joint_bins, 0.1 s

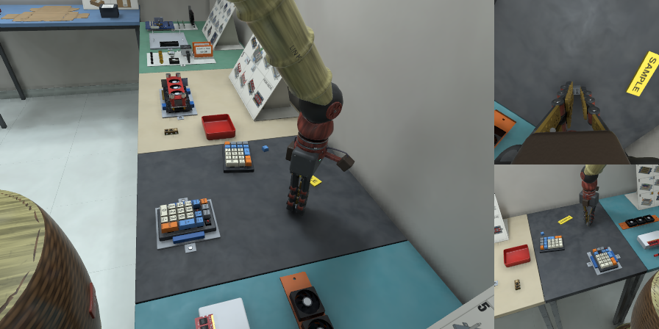R joints -6 35 33 72 0 39 -122, 680 74 27, 0 0 -100, 78 62 0, 14. Torso joints 244. Camera 349 -346 552, 31 72 -62, 93 -37 5

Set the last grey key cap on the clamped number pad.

127 124 129 132 127 128 135 19 128
